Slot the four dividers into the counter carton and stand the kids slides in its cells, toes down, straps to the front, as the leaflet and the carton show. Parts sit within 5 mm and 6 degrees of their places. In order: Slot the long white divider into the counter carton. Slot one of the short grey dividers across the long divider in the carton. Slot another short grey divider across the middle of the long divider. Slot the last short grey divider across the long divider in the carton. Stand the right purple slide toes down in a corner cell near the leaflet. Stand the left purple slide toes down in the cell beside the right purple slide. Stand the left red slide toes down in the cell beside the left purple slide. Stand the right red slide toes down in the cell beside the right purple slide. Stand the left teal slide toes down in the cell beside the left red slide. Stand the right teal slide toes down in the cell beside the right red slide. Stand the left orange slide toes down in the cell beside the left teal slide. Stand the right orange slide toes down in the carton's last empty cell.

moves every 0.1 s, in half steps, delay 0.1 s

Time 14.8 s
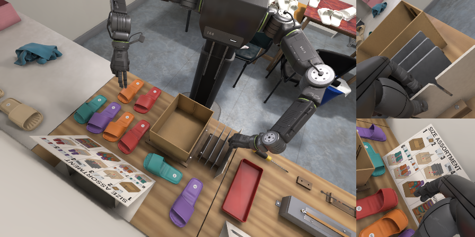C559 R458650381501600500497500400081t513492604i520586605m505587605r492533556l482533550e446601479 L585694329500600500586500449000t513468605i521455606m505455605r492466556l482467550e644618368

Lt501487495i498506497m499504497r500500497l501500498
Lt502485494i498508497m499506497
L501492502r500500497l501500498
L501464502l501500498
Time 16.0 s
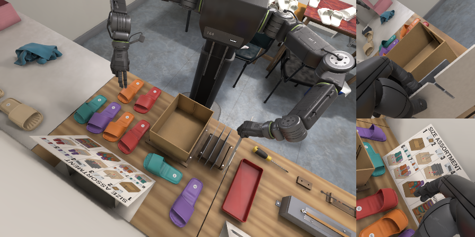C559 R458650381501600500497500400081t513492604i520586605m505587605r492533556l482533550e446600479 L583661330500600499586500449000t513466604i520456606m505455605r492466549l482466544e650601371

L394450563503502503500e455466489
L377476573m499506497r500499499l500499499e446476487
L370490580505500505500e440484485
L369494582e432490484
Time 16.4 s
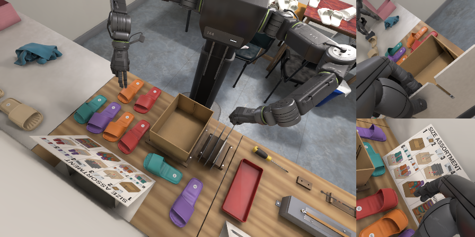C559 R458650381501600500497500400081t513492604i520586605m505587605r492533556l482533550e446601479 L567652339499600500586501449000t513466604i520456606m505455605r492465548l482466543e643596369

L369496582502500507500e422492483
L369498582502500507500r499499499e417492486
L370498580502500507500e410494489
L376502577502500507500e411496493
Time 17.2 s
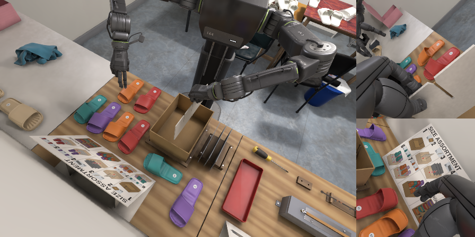C559 R458650381501600500497500400081t513492604i520586605m505587605r492533556l482533550e446600479 L530653361494600501586506449000t513466604i520456606m504455605r491464547l482465543e621593367

L499518514
hold
hold
hold
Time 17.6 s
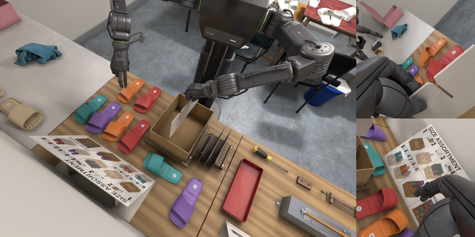C559 R458650381501600500497500400081t513492604i520586605m505587605r492533556l482533550e446600479 L529656364491600498585507448000t513466604i520456606m504455605r491464547l482465543e621594366

hold
Lt501487495i498508496m500507496
hold
L504500501
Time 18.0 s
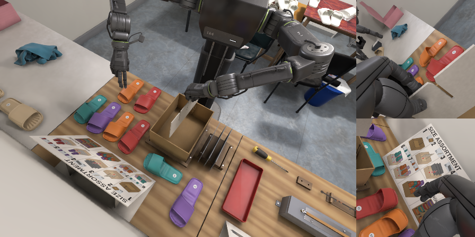C559 R458650381501600500497500400081t513492604i520586605m505587605r492533556l482533550e446600479 L529657364491600498585507448000t512466604i520456605m504455605r491464547l482465543e621594366

L504500499
hold
hold
hold
L503512503497496505500
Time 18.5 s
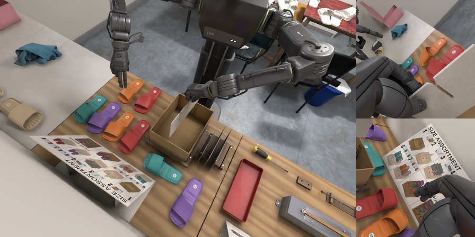C559 R458650381501600500497500400081t513492604i520586605m505587605r492533556l482533550e446600479 L529657363491600498585507448000t512466604i520456605m504455605r491464547l482465543e621594366

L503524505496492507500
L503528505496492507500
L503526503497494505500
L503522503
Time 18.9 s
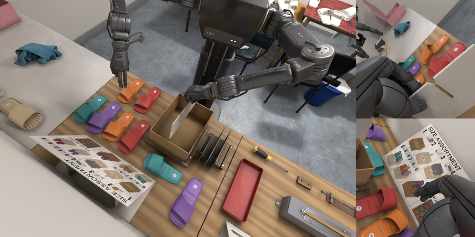C559 R458650381501600500497500400081t513492604i520586605m505587605r492533556l482533550e446600479 L529660364488599496587509451000t512466604i520456605m504455605r491464547l482465543e623596366

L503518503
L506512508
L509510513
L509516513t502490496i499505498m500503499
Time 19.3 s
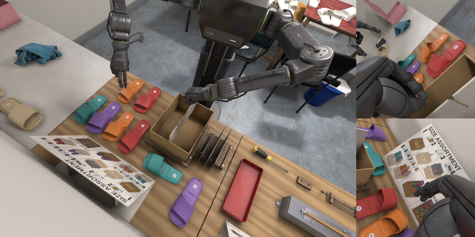C559 R458650381501600500497500400081t513492604i520586605m505587605r492533556l482533550e446600479 L530663364487599495587509452000t512463603i520458604m504458603r491464547l482465543e623597366

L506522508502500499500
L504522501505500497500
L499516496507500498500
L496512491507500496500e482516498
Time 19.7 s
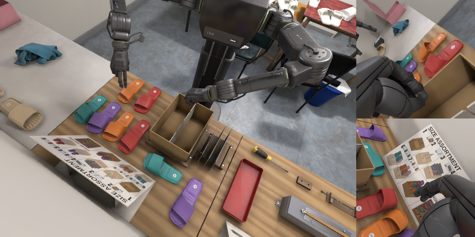C559 R458650381501600500497500400081t513492604i520586605m505587605r492533556l482533550e446600479 L530666365488599497587509452000t513462603i520458604m504458604r491464547l482465543e623599366

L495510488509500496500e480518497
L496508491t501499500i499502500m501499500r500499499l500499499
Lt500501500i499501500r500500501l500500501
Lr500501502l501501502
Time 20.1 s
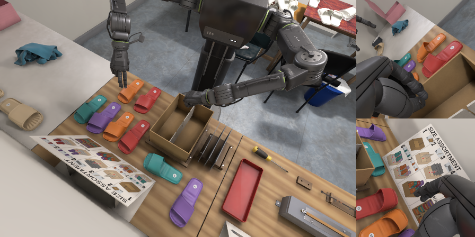C559 R458650381501600500497500400081t513492604i520586605m505587605r492533556l482533550e446600479 L529668363490600501587509452000t513464603i520457605m505457604r491464547l481465542e620601365

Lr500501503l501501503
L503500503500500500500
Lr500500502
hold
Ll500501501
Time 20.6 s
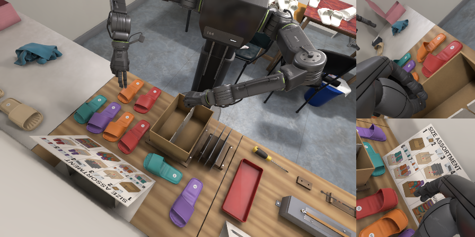C559 R458650381501600500497500400081t513492604i520586605m505587605r492533556l482533550e446600479 L529668363490600501587509452000t512465603i520458605m505457604r491465550l482466545e620601365

L516502492t501499500i499500500m500499501
L539508474499502498500t500505501i501494501m500494501r500501502l501501502
L569516455499502496500t500511501i501489500m500489501r500501504l501501502
L593524440499502494500t500512501i501487500m500489501r500501504l501501502e553520501
L608528429499502494500i500491500l500500501e559524502
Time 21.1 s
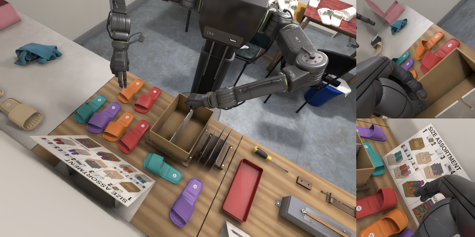C559 R458650381501600500497500400081t513492604i520586605m505587605r492533556l482533550e446600479 L535670359492600501587508452010t512472604i520450605m505449605r492466553l483467548e626604365

L615532425499502494500l500500501e562520507
L617532423498502491500t500502500l500500501
L620532422498502491500l500500501
L620532422498504491500l500500501
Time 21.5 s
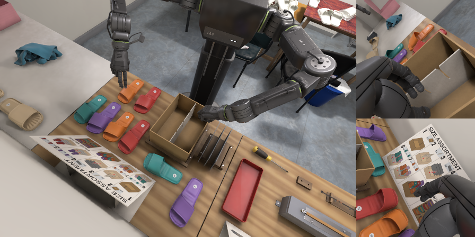C559 R458650381501600500497500400081t513492604i520586605m505587605r492533556l482533550e446601479 L552675347495600500587505451021t512477604i520444605m505444606r492466555l482468549e636607366

L620532422500504492500e535526506
L610530430e522522503
L593524440499502494500
L566518458
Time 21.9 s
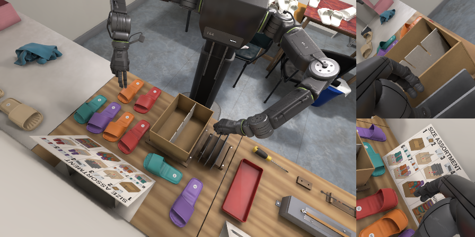C559 R458650381501600500497500400081t513492604i520586605m505587605r492533556l482533550e446600479 L570679335498600501586502449022t512478604i520444605m505444606r491466555l482468550e641611367

L539508476
L519504490499500498500
hold
hold
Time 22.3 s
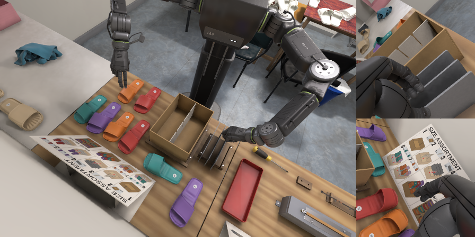C559 R458650381501600500497500400081t513492604i520586605m505587605r492533556l482533550e446600479 L576681331500600500586500449022t512478604i520444605m505444606r491466555l482468550e642612368

hold
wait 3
L499498504
hold
hold
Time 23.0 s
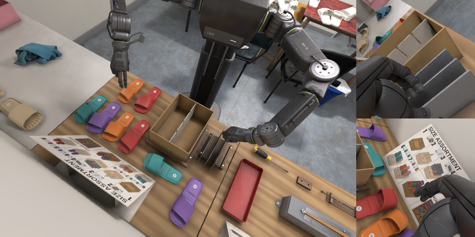C559 R458650381501600500497500400081t513492604i520586605m505587605r492533556l482533550e446600479 L576681331500600500586500449022t512478604i520444605m505444606r491466555l482468550e642612368

L500498502
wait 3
L499518506
L494536509
L494550509
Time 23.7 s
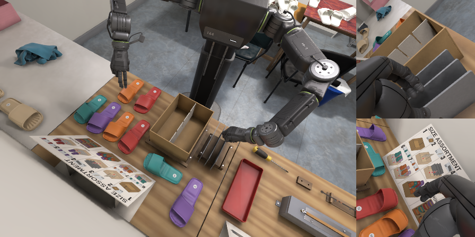C559 R458650381501600500497500400081t513492604i520586605m505587605r492533556l482533550e446600479 L576682331500600500586500449022t512478604i520444605m505444606r491466555l482468550e641613367

L494554507
L497550505
L499544504
L501530502
